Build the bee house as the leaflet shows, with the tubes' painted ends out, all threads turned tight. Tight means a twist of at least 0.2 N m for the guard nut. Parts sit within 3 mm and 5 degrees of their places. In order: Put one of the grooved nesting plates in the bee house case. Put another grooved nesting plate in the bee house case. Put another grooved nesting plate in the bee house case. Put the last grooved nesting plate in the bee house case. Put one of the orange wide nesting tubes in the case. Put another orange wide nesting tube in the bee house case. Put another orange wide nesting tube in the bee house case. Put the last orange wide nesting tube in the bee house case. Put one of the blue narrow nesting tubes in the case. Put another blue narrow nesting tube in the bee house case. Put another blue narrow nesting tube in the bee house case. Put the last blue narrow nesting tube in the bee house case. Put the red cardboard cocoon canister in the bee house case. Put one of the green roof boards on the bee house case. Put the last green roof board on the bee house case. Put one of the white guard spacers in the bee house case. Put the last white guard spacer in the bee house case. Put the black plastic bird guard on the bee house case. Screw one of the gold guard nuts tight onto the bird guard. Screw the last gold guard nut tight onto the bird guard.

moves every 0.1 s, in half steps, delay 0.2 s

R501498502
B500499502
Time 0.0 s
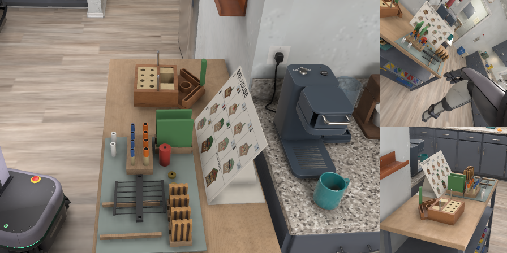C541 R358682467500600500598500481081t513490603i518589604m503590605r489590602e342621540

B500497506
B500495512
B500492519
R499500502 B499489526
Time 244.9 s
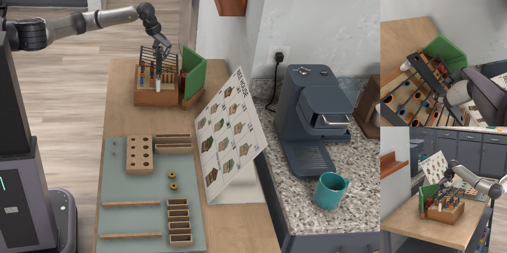C541 R482731622477596486597523504009t514525604i514555605m505538552r492536547e399704635

R493504496
R489502497501498498500
R486502498500500485500
R489502497502500471500
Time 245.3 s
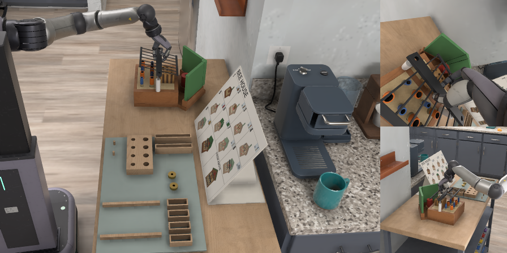C541 R482732622477596486597524505009t514525604i514555605m505538552r492536547e398704635

R490502497503500463500e445544502
R490502497503500463500
R493502496501500475500
hold
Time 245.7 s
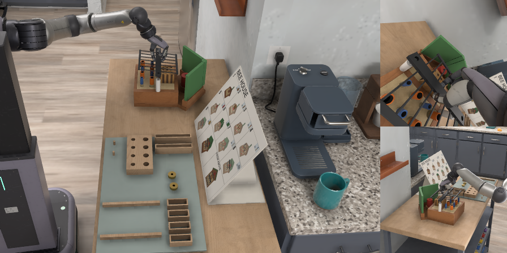C541 R481733622492599487599508506009t514525604i514555605m505538552r492536547e392707636

hold
R499498498
hold
R498498499501500498500
R496500499503500490500
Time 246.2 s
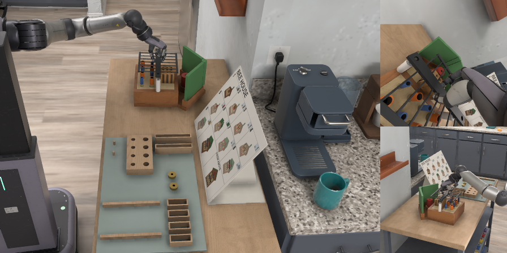C541 R481733622500599488600500506009t514525604i514555605m505538552r492536547e387711636

R494504498503500482500
R492508498503500484500
R494512498502500492500
R499512498501500504500
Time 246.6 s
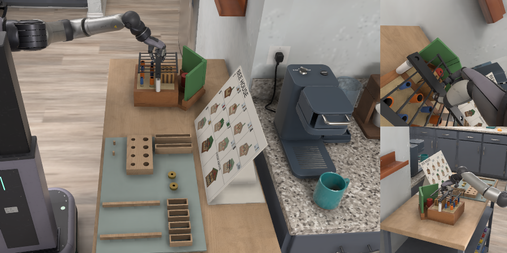C541 R481734622506599489600494506009t514525604i514555605m505538552r492536547e385713636

R501512496501500511500
R501510498501500511500
R501508498500500508500
R501506498e512504495
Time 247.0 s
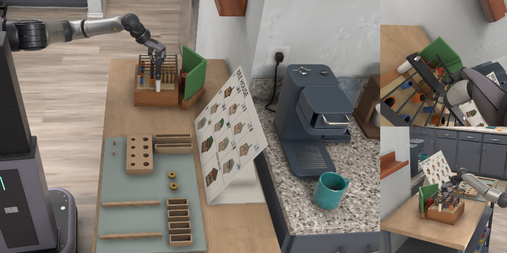C541 R481736622505599489600496506008t514526604i513555605m505538552r492536547e384713636

hold
hold
hold
Rt500508498i501490497
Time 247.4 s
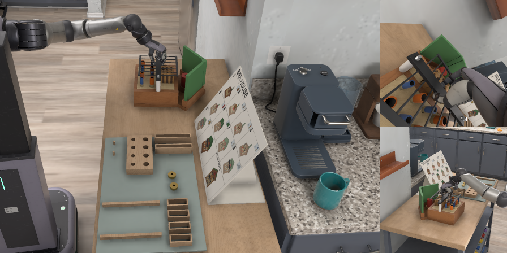C541 R481737622502599489600499506008t514526604i513555605m505538552r492536547e386713635

Rt500503499i500497499
Rt500499500i500501500
Rt500498500i500502500
Rt500497500i500503500
Rt500496500i500504500
Rt500496500m500500501
Ri500501500m500499504r500499504
Rt500496500i500502500m500499505
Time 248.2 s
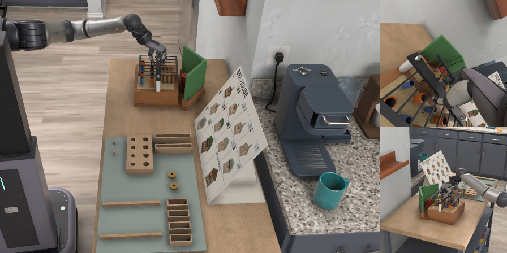C541 R481737622502599489600499506015t514521604i513559605m505538552r492536547e386713635

R497496497t499496500m500500505r500499504
R497492497m500500505r500499505
R499482498m500500505
R499474498r500499504
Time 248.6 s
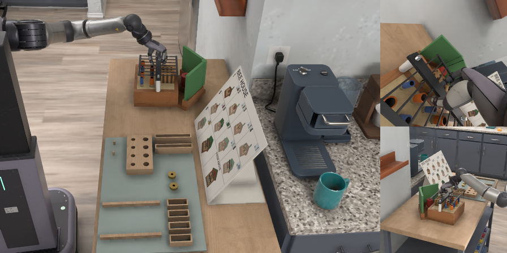C541 R481737622502599489600499506020t513517604i513562605m505537557r492535551e386713635

R499462498
R497454497m500500501e515482505
R497454497e516484503
R499462498
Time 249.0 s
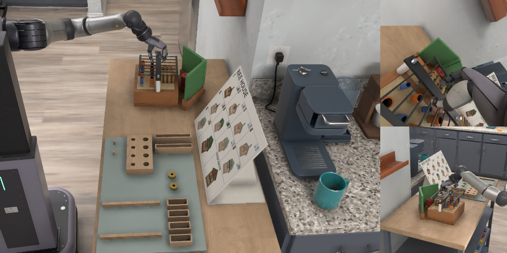C541 R481733622502599489600499506021t513516604i513562605m505537562r492534555e387711636

R499478498
hold
hold
hold
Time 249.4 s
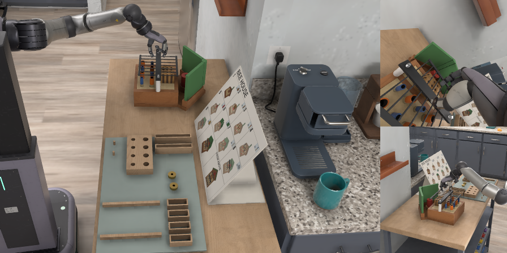C541 R481727622502599489600499506021t513516604i513562605m505537562r492534555e388709637

Rt500499500i500502500m500500501
Rt500494501i501509501m499500510
Rt500484501i503518501m499508527
Rt500478500i505520500m499531540
Rt500479498i505518498m500551532
Ri504511498m501540517
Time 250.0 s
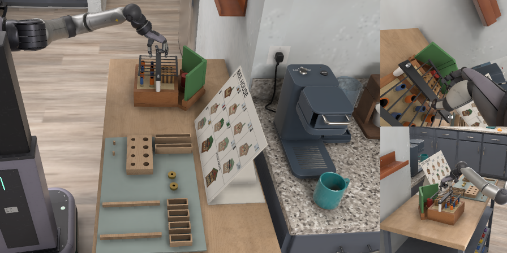C541 R481727622502599489600499506037t513507606i515575607m504539580r492534555e388709637

Rm501527502
Rm501511499
hold
R500500487t500508501i500492501m500489500
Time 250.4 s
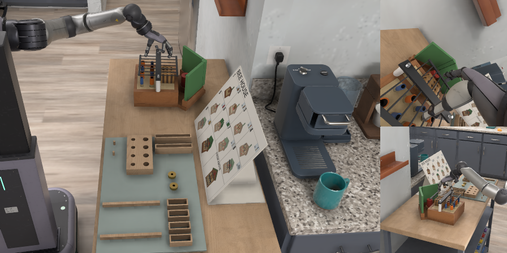C541 R481727622502599489600499506081t512490603i520589604m505585605r492534555e388709637

R502504471t500511501i500488501
R506510443502504501500t500515501i500488500m500487500e523506492
R511516414t500512500m500488500e537508488
R514522389504506501500t500512500i500493499m500488500e549510481
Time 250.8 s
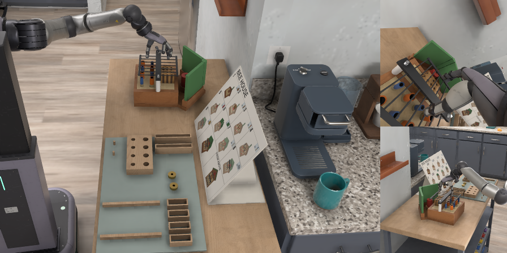C541 R481727619502599489600499506068t513498605i519579607m505578605r492534555e389709637

R517526374504506501500t500503500i500497500m500499500e559508478
R517526367504508501500t500506500i500496500m500499500e565506471
R517526365502508499500t500503500i500497500m500497500e570504467
R517526367502508499500t500504500i500495500m500495500e575502460
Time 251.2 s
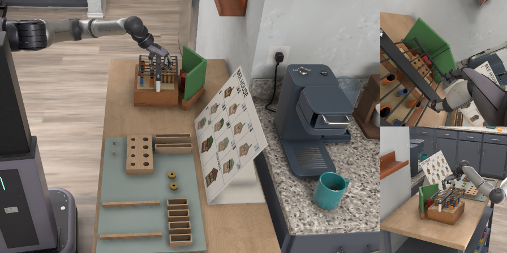C541 R484732601501600491600499502049t513509605i519572605m505569605r492534555e396710634

R517528367502508499500t500503500i500495500e576500456
R517528367502508501500t500500499i501500500m500499500e581498447
R517528365502508501500t500505500i500498500m500497500e580496440
R517526365504506501500t500501500i500498500m500499500
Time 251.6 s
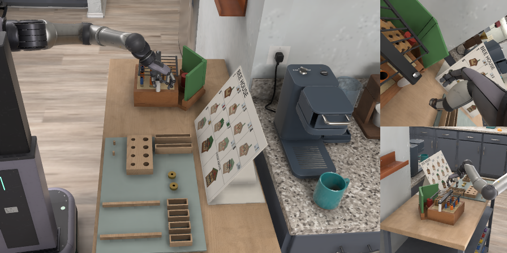C541 R488737575501600493600499497040t513513604i520567605m505565605r492534555e412710626

R517526365504506499500t500504500i500497500m500498500
R517526367502506499500t500499500m500501500
R517528367502508499500
R517528367502508501500
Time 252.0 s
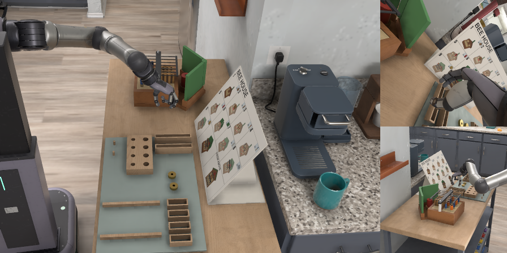C541 R491742555500600495600500494036t513516604i520565605m505564605r492534555e423708617

R515528367502508501500
R515526367502508499500
R517526367502508499500
R517526367502508499500
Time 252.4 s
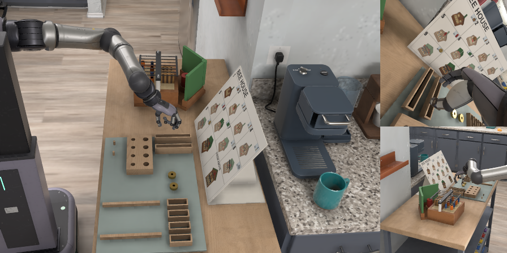C541 R494747532499600497599500489038t513514604i520565605m505565605r492534555e436701601

R518526370502506499500
R518528376502506499500
R516534382502506499500
R510542405500506500500
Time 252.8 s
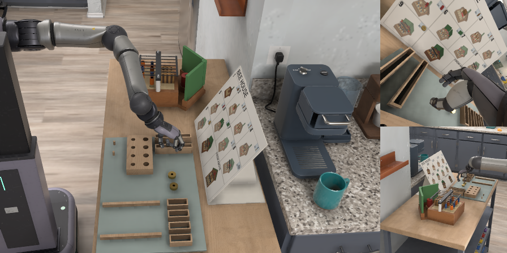C541 R498752510500600499599500485038t513514604i520565605m505565605r492534555e444686578

R502548438500506500500
R498540472
R498524491
hold
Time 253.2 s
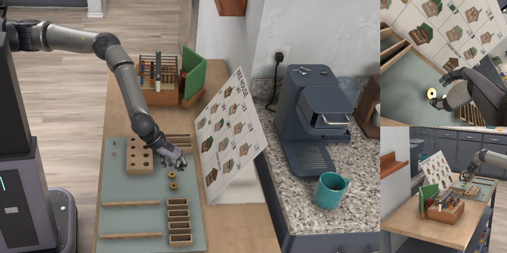C541 R500760495500600501598500481038t513514604i520565605m505565605r492534555e441681551

hold
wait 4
R496500499
hold
R496502501
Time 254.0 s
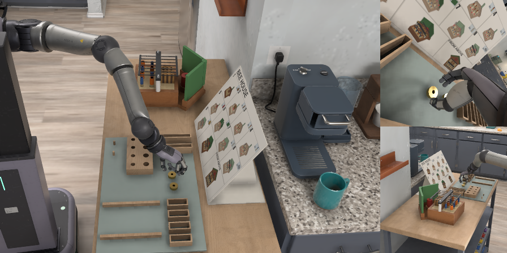C541 R500761494500600500598500481038t513514604i520565605m505565605r492534555e440681550

hold
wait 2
R496512501
R496524501500502500500t500504500i500496500m500496500
R496532501t500505500i500495500m500495500
